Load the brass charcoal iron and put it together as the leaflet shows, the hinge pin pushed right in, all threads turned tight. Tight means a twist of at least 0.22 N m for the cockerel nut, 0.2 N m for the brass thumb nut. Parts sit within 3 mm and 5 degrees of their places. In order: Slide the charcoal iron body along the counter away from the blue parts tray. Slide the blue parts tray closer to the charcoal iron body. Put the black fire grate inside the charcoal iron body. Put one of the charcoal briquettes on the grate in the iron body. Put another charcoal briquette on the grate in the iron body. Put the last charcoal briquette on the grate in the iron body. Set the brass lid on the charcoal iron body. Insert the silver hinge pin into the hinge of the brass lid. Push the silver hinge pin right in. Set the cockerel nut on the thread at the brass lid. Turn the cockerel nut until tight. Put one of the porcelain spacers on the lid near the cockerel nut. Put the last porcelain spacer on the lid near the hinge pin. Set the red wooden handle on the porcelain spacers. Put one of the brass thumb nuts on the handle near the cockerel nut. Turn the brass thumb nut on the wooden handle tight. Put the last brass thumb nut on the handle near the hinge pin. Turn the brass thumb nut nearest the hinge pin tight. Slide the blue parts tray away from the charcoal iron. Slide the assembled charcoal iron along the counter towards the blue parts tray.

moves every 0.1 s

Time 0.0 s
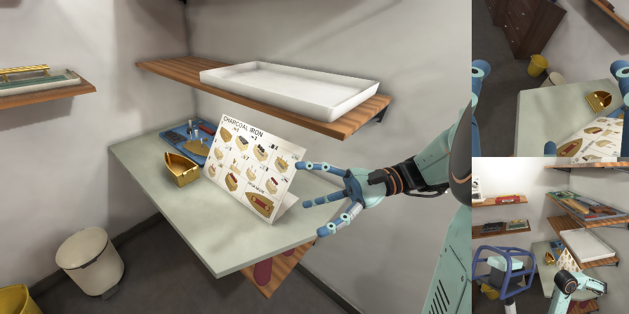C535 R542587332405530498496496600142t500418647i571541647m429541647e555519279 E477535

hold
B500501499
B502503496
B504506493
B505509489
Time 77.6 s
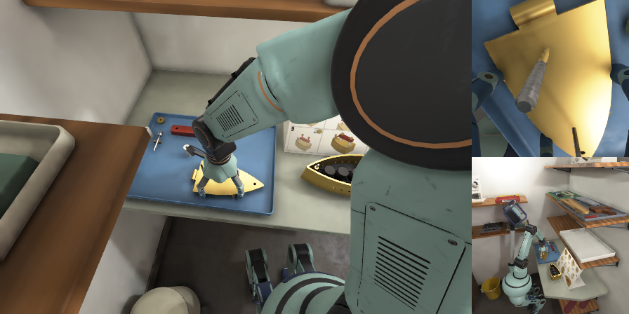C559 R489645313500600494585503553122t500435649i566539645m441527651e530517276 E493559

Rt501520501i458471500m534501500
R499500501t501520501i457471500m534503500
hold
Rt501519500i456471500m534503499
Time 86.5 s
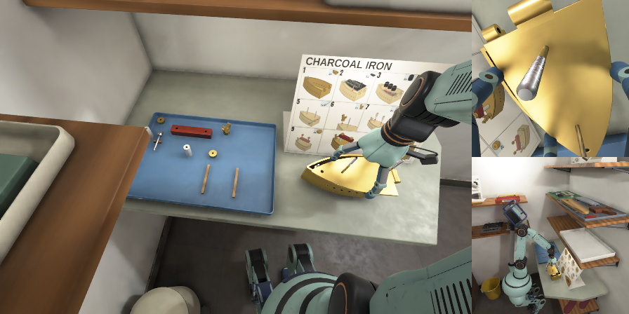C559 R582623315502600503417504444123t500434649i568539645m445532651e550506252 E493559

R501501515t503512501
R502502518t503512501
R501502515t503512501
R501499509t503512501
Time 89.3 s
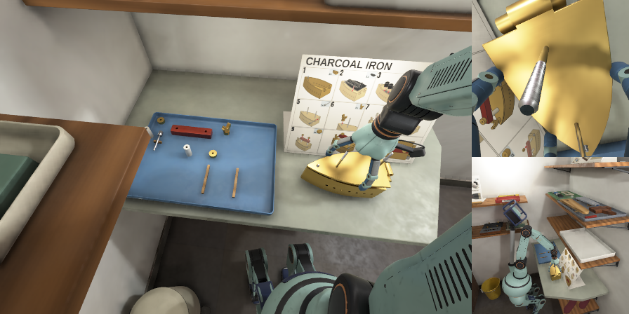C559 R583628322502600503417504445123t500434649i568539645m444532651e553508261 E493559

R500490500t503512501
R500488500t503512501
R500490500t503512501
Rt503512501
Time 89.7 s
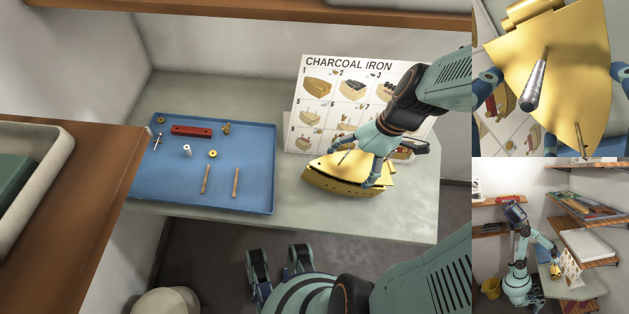C559 R582624322502600504417504445123t500434649i568539645m445532651e552507259 E493559

Rt503512501
Rt503512501
Rt503512501
R500498499500500501500t503512501
R500500499501499504500t503512501
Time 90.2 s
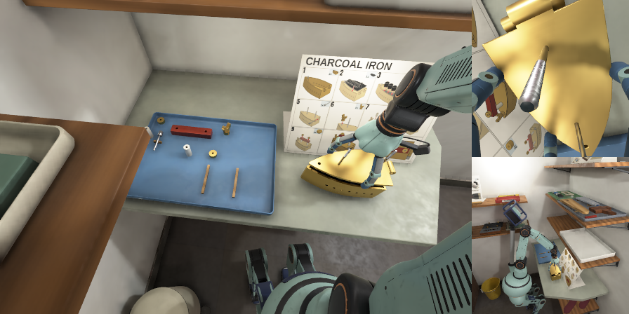C559 R582625322501600504417503445123t500434649i568539645m445532651e553507259 E493559

R501502499501499504500t503512501
R501502500t503512501
R500503500t503512501
R500503500t503512501
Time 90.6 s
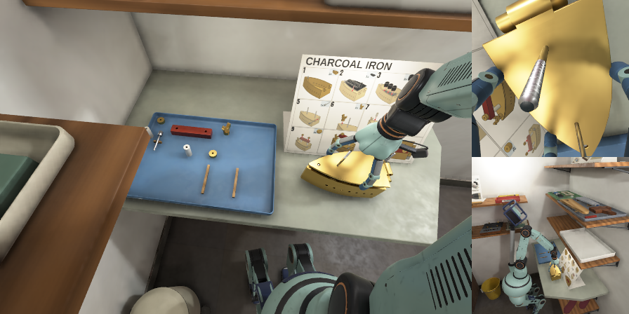C559 R583627322497600505417501444123t500434649i568539645m445532651e553508260 E493559

R500502499t503512501
Rt503512501
Rt503512501
Rt503512501
Rt503512501
R500499500t503512501
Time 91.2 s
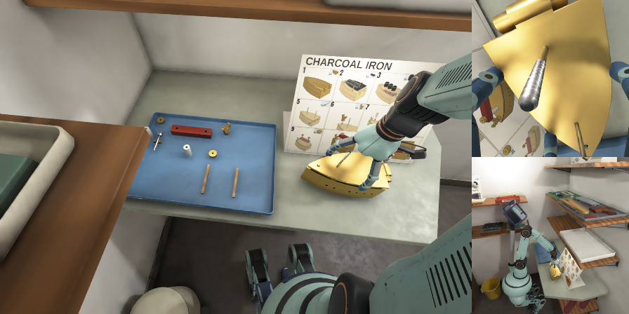C559 R583628322497600505417501444123t500434649i568538645m445532651e554508261 E493559

R500503500t503512501
R500506500500500500500t502506501i478486505m507500501
Rt500499500i500500501m499500500
R500499499t500498500i502501500m498501500
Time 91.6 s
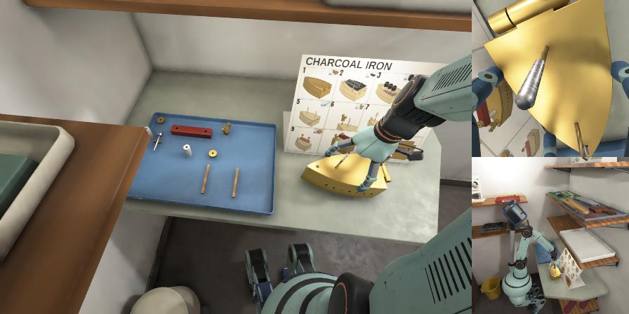C559 R583630322497600505417501444124t500433649i569539645m444532651e554508262 E493559

Rt500496500i503502500m497503501
R500500499t500488499i504502500m494505499
Rt500486498i502502501m490507498
Ri500500502m491506497
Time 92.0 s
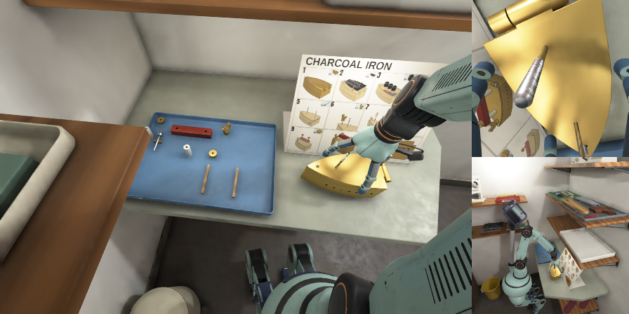C559 R583630322497600505417501444142t500420648i574542645m436537650e554508262 E493559

Ri498499502m492504497
Rt500500499
Ri498499500m497501498
Rm498501499
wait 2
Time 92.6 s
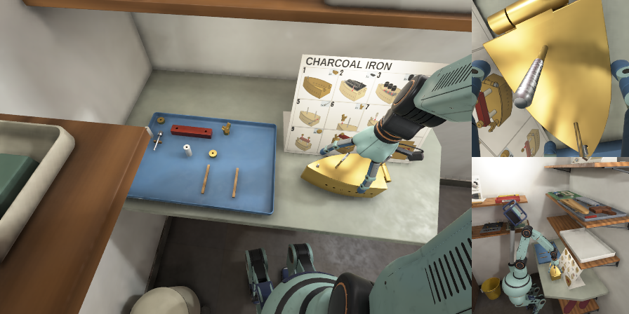C559 R583630322497600505417501444142t500419647i571540647m430540647e554508262 E493559

R500489500
R498479500501500500500t500505500i494497500m505497500
R491478501505502501500t500512500i489494500m510494500
R482482504509505501500t500512500i489494500m510495500
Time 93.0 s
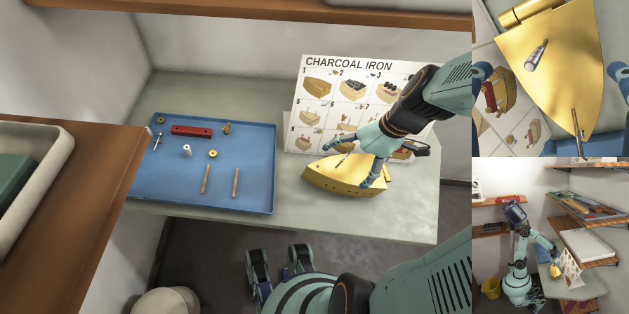C559 R581623323497600509417502445136t500424647i566538647m434538647e552507256 E493559

R467486508512507502500t500510500i490494500m509495499
R453490511514508504500t500506500i490494500m509495499
R446493513514508505500t500505500i489494500m509495500
R443495514512507505500t500505500i490494500m510494500
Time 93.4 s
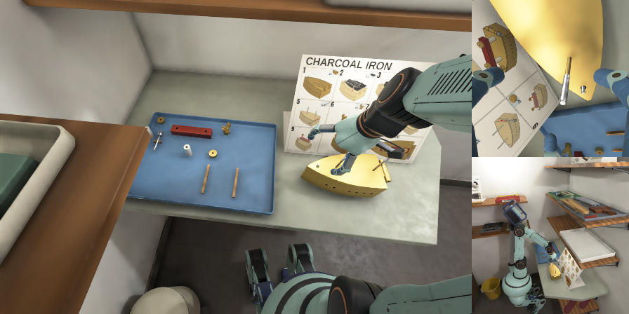C559 R566619327496597526411508455113t500434647i555531647m444532647e548505244 E493559

R441497515509507506500t500506500i490494500m511494500
R442499515507507506500t500507500i489494500m510494500
R441500515505506507500t500508500i489494500m510494500
R441500515503505507500t500509500i489494500m510494500
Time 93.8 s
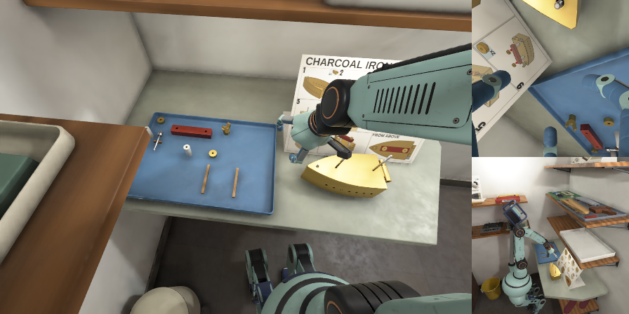C559 R538618334492592539406506467087t500442647i541523647m457525647e551505243 E493559

R441502515502505508500t500509500i490494500m510494500
R440503515501505508500t500509500i490494500m510494500
R440504515500505508500t500510500i489494500m511494500
R440505515499505508500t500512500i489494500m511494500
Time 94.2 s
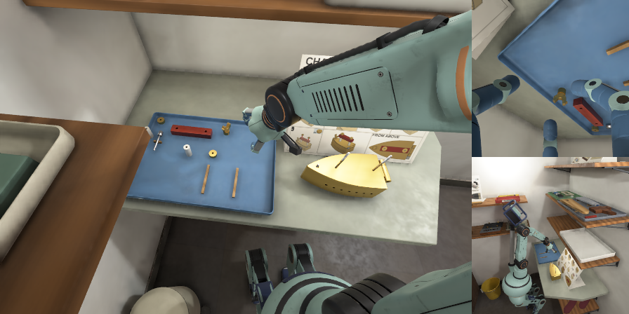C559 R512618341486590541403497475062t500454647i529517647m468518647e549506254 E493559

R441506515498505507500t500512500i490494500m511494500
R442507514497505506500t500513500i495497500m506496500
R442508514496505505500t500513500i496498500m505497500
R441509515495505504500t500513500m503498500
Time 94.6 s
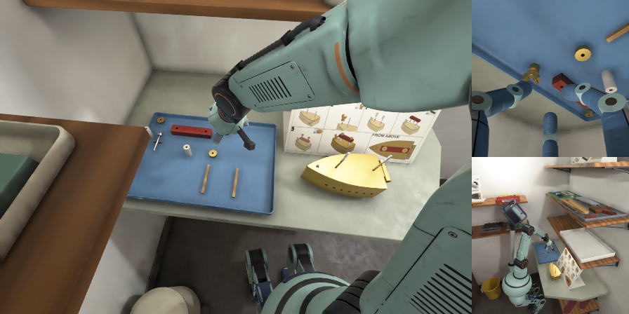C559 R487621347482591539402488484038t500469647i521512647m478513647e539511268 E493559

R442510516493505503500t500505498i492495497m509495497
R443511516492506501500t500505500i499500500m502499500
R444511515490506499500t500502500i501500500
R442512515488506498500
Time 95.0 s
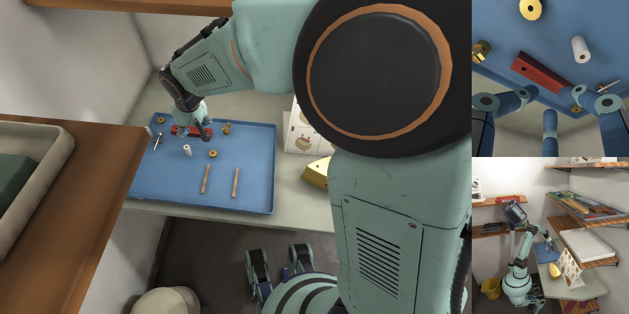C559 R461625354485595528401486495027t500477647i517510646m482510646e523522282 E493559

R443514515487507496500
R446515516487507495500
R453515514487506495500
R464514511489506495500
